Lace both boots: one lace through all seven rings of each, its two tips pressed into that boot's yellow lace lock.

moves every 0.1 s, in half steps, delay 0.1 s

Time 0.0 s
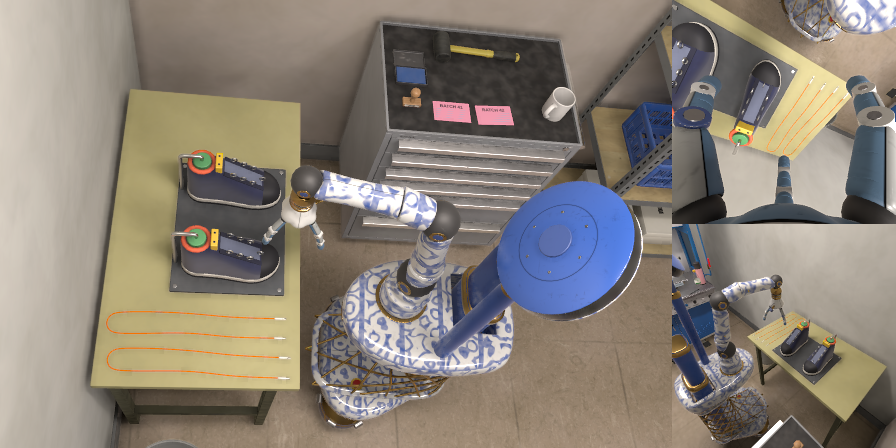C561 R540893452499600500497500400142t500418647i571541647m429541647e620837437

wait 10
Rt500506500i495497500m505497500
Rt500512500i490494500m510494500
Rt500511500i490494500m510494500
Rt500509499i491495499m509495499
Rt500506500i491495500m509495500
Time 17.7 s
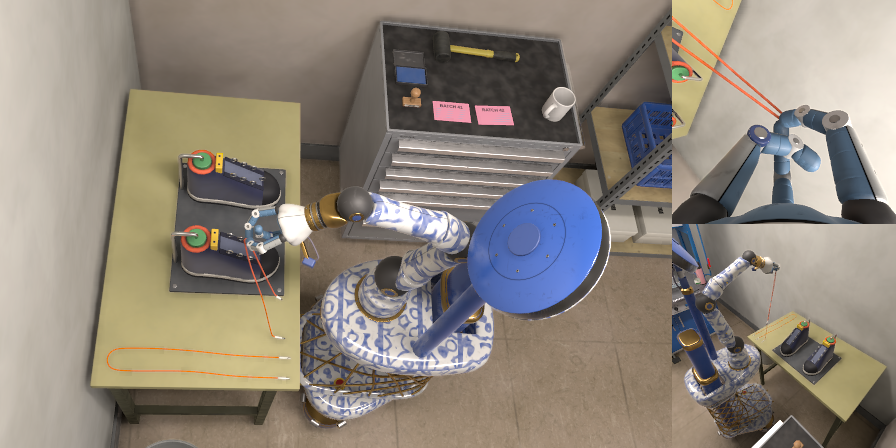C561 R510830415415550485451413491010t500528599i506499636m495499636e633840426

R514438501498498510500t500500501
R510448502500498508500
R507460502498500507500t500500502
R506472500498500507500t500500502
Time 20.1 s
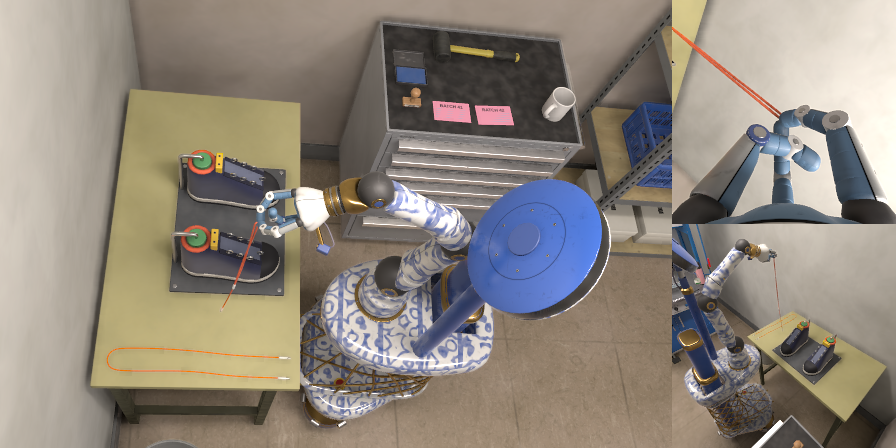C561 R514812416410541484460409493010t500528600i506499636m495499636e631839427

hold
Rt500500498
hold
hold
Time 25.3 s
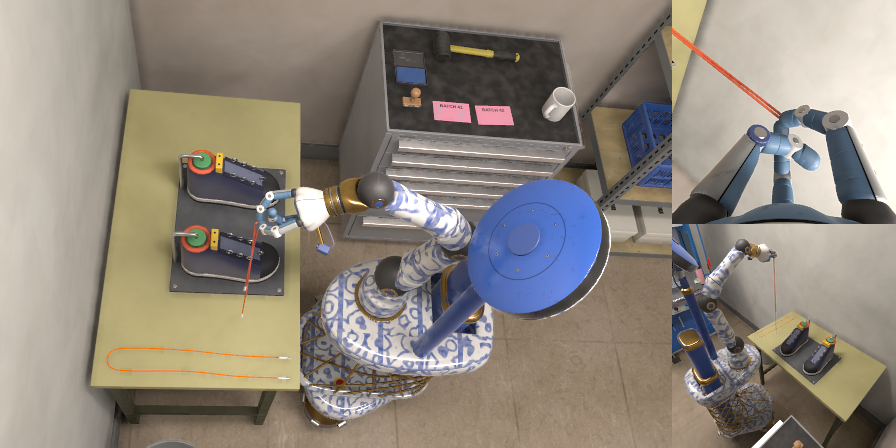C561 R514812416410541484460409493010t500528601i506499636m495499636e631839427

hold
R501498501
R506498503500500497500
R512500508502502496500
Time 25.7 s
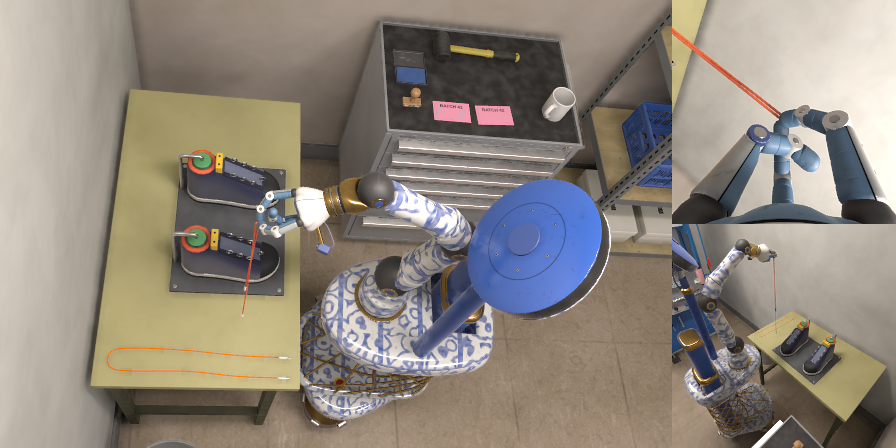C561 R514812416410541484460409493010t500527599i506499636m495499636e631839427

R521500511500504494500t500501501
R529500517499504490500
R534500526499506487500t500501502
R537500534501510486500t500500502
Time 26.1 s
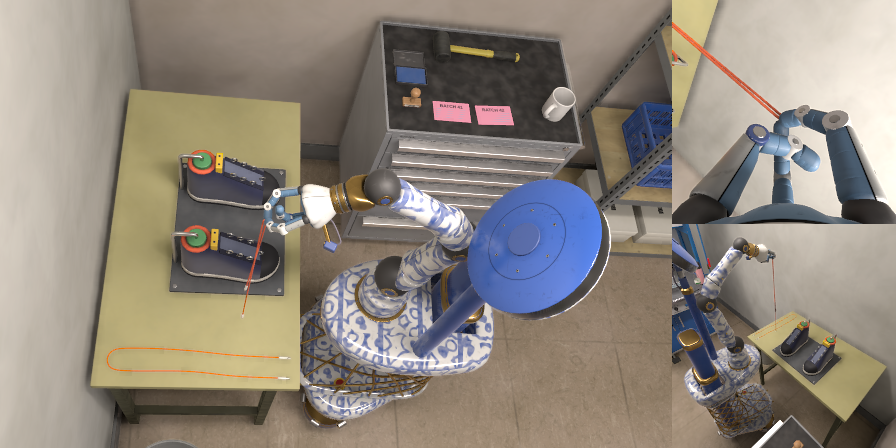C561 R519812418412545486455411493010t500528600i506499636m495499636e632839427

R541500544502514485500
R542502554501518483500t500499498
R541502565498522483500
R542502578499526484500
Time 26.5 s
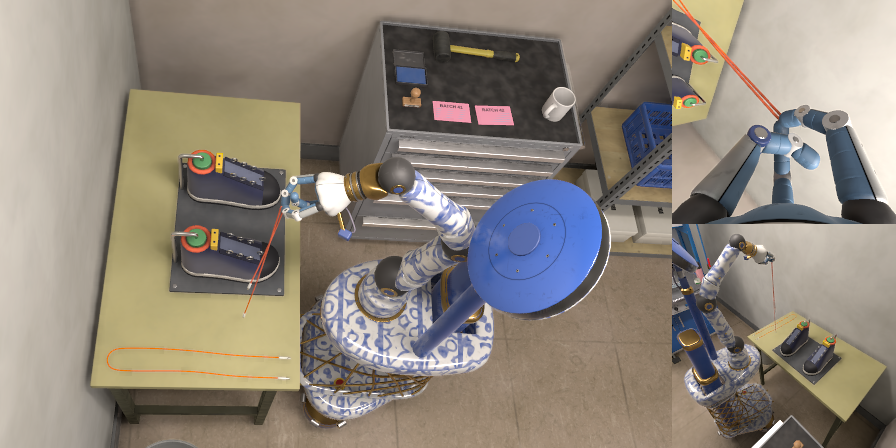C561 R528812428416555494445416498010t500528601i506499636m495499636e632840426

R541502590501530483500
R541502601502534485500
R535502612502538487500
R532502620503540489500t500501501
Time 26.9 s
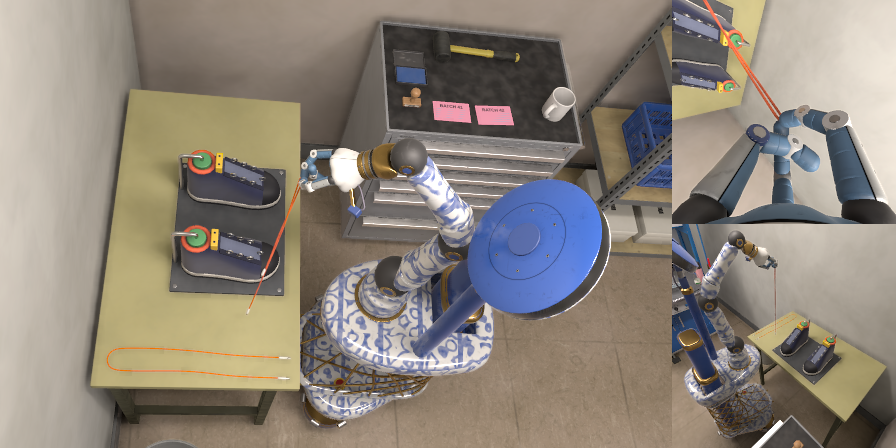C561 R537813447424564511437423511010t500527599i506499636m495499636e630839427

R524504627505542493500t500501502
R517504634506544500500t500501502
R508504639507544505500
R502506642508540506500t500499498
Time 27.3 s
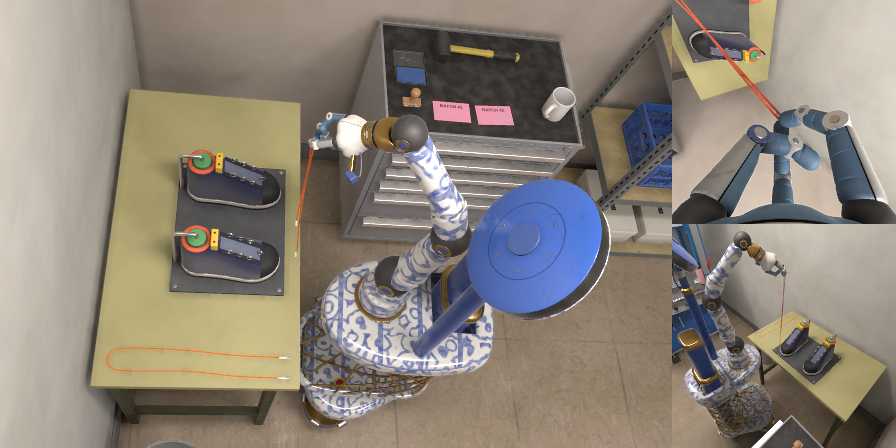C561 R543814475433566534440425529010t500528601i506499636m495499636e625838429

R497510644510538507500
R495514643509534510500
R494518641509530510500
R493522640509528510500
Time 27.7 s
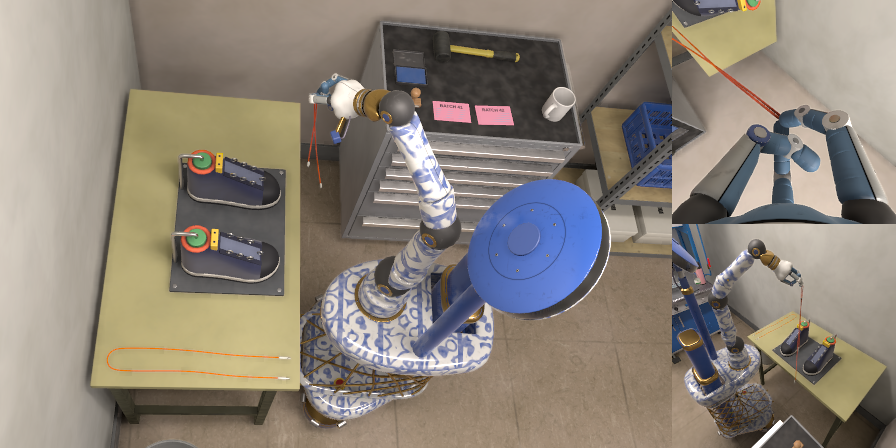C561 R543816506442561554454421540010t500527599i506499636m495499636e618837433

R491528638510526507500t500500501
R490536634510522507500t500501501
R489544633508520509500t500501502
R487550628507518507500t500501502
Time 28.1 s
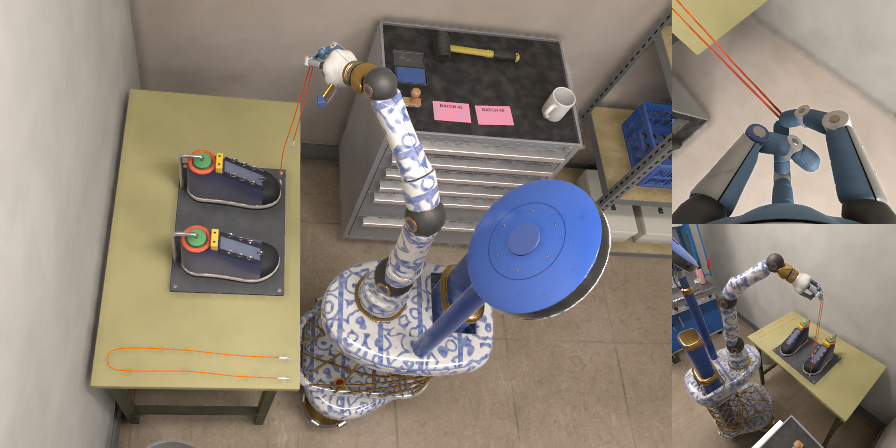C561 R542822536450554567466416543010t500527599i506499636m495499636e610837441

R483558621504514504500
R482566617504512502500t500499498
R480574611503510500500
R474580602501506501500e462524565
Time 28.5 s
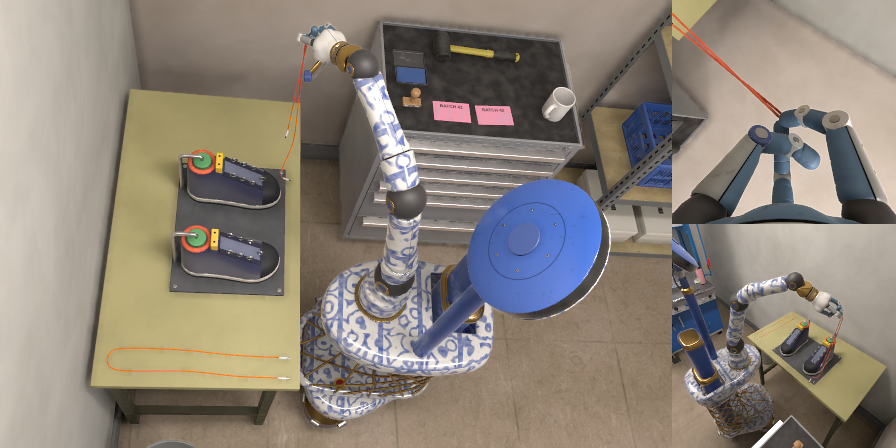C561 R539834563456551574474414544010t500528601i506499636m495499636e599840453

R466584593500504500500e465528565
R462590583499504499500e463534564
R454596572497500500500t500500501e462538556
R449600563497498500500t500501501e462540554
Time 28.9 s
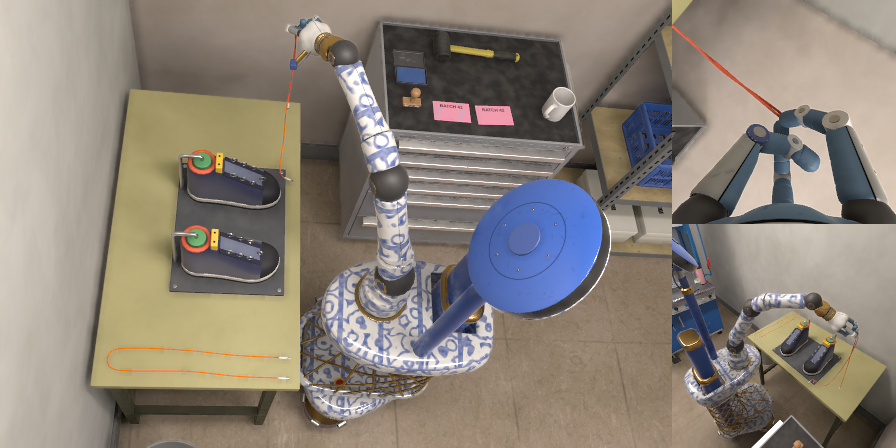C561 R532852583460553575475415546010t500527599i506499636m495499636e591846467

R443600553499498499500t500501502
R436602543499496499500t500501502
R431602531497492500500
R428602522497492500500t500499498
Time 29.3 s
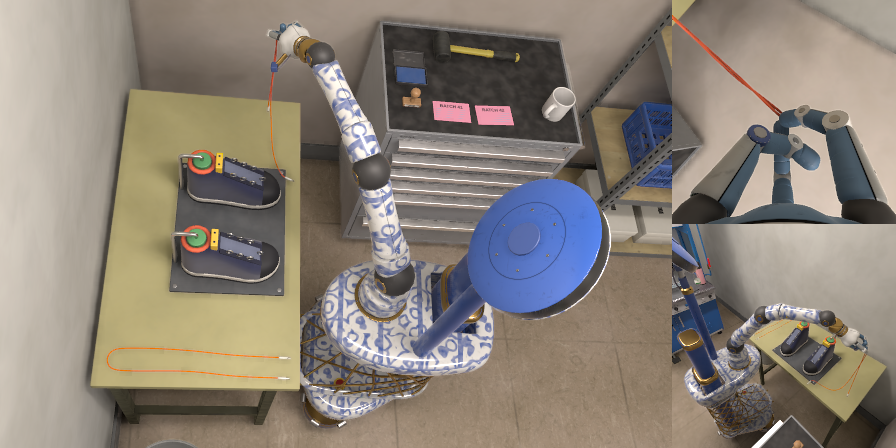C561 R520874595459555573473416548010t500528601i506499636m495499636e582856478

R424604512499492499500
R421604502499490499500
R422606495499490499500
R426606487497488497500
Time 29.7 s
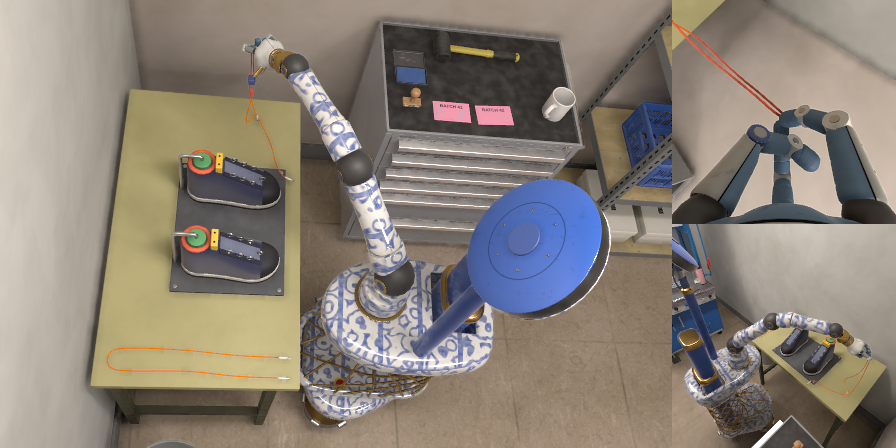C561 R503896598455557569469418547010t500527599i506499636m495499636e574866486

R429604479494488497500
R435604473494490497500t500501501
R443604468495492494500t500501502
R455604466490492493500t500501502
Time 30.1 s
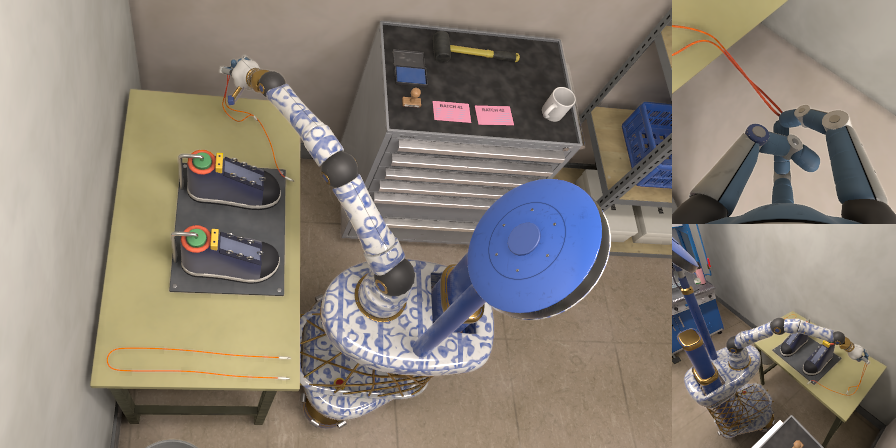C561 R488920594451560563463420547010t500527599i506499636m495499636e565877489

R466600466489492491500
R477596466486492488500t500499498
R486590464484494488500
R496584466484496488500
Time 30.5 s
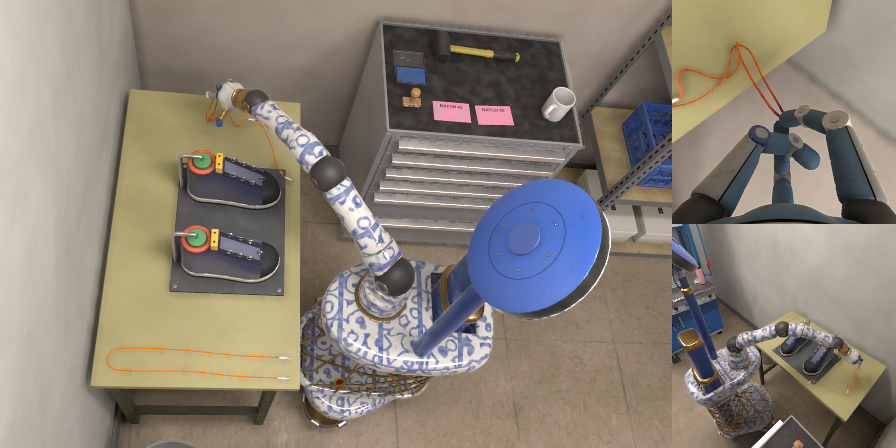C561 R479943586453569555454427551010t500528601i506499636m495499636e560885490

R506576471485498487500
R510570472484498485500
R515560475484498485500t500501501
R519550480486500488500
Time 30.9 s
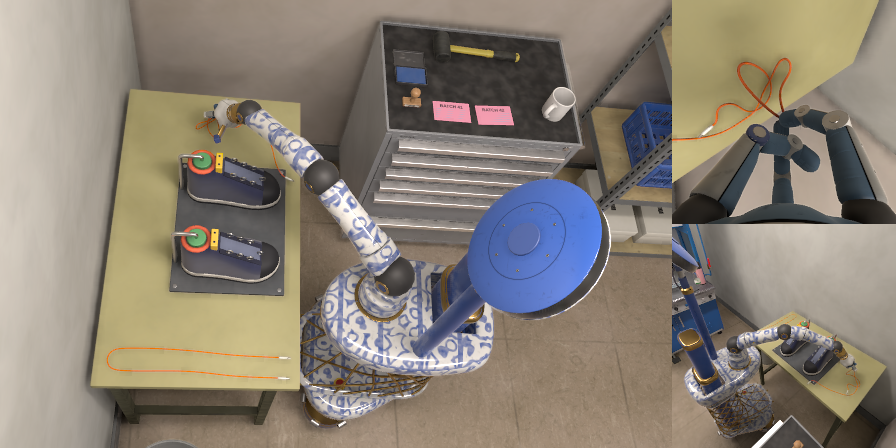C561 R480960579459579545446439558010t500527599i506499636m495499636e557892491

R521542484488502490500t500501502
R520534487488502490500t500500502
R520526492489502491500
R519518497493500493500t500499498
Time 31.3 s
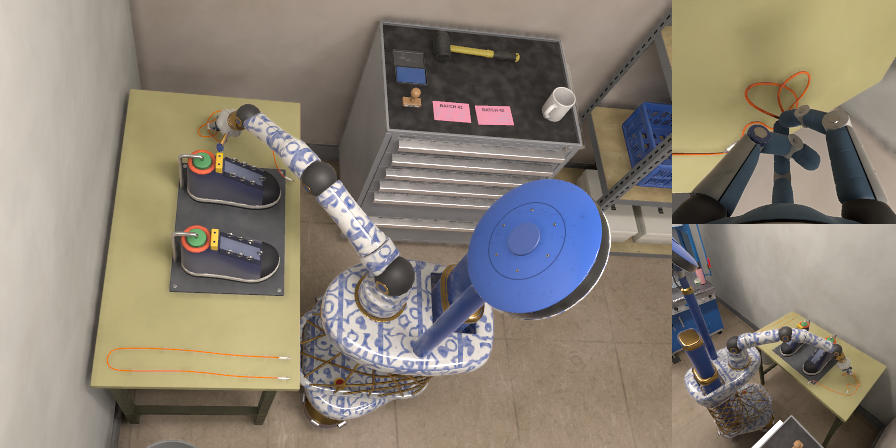C561 R484970575466586537442450564010t500528601i506499636m495499636e556895492

R514512498495500494500
R509508498
R504504499
R501500499499500499500
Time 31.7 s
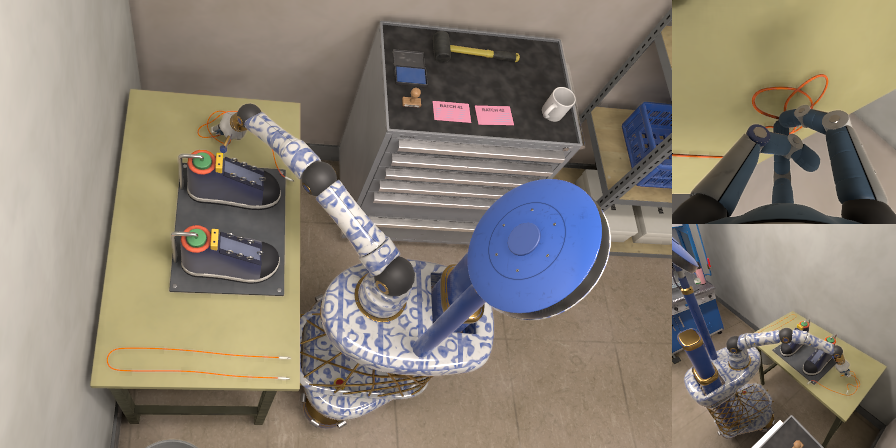C561 R487974575470589534440455566010t500527599i506499636m495499636e556897493

hold
Rt500501501
Rt500490518i496502497m503502497
Rt500470530i501505496m498506496
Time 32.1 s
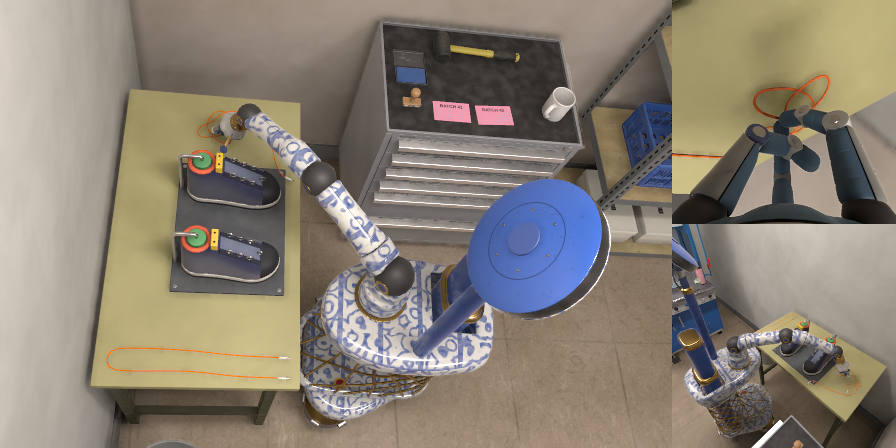C561 R488974574470590533440455566010t500527599i506499636m495499636e556897493

Rt500461529i507509495m492509495
Rt500470516i511511495m488511495
R500498500t500481509i507507498m493507498
R500492500t500488504i503503501m497502501
